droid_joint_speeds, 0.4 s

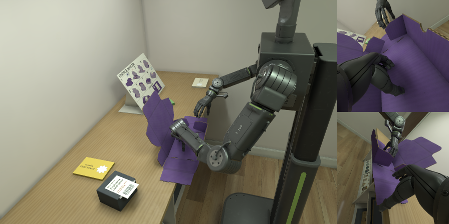R joints -6 54 -23 103 97 -38 -68, 389 -220 841, 14 26 -96, 45 84 29, 80, tips 12 -7 104, 18 85 106, 3 86 106, -11 86 102, -23 85 87. L joints 24 26 -49 91 57 -58 -39, 437 40 814, 0 0 -100, -25 97 0, 60, tips 12 -2 104, 18 -75 105, 4 -75 104, -10 -76 102, -23 -77 91. Torso joints 815. Base. Camera 145 979 1629, 31 -79 -53, -94 -32 -7

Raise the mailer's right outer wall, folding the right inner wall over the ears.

[-0.82, -0.54, 0.67, -0.15, 0.89, -0.23, -1.42, 0.00, 0.000, -0.005, -0.002, 0.000, 0.004, -0.002, 0.000, 0.005, -0.001, 0.000, 0.008, 0.000, 0.000, 0.003, -0.001, 0.00, 0.00, 0.00, 0.00, 0.00, 0.00, 0.00, 0.28, 0.000, 0.000, 0.000, 0.000, 0.000, 0.000, 0.000, 0.000, 0.000, 0.000, 0.000, 0.000, 0.000, 0.000, 0.000, 0.000, 0.000, 0.000, 0.000]
